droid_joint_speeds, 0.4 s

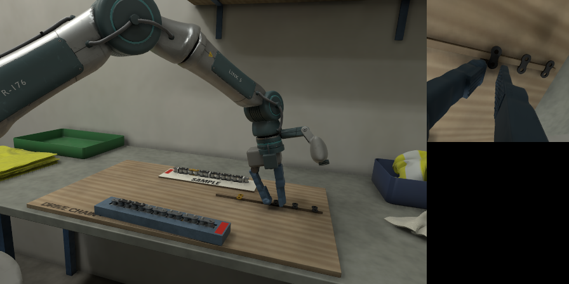R joints 48 49 71 -14 53 149, 472 -568 38, -5 -24 -97, -15 -96 24, 18. Torso joints 64. Base. Camera -247 -481 345, 97 13 -22, 14 -99 5

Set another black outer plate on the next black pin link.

[0.00, 0.04, 0.01, -0.01, -0.05, 0.01, 0.80, 0.000, 0.000, 0.000, 0.000]
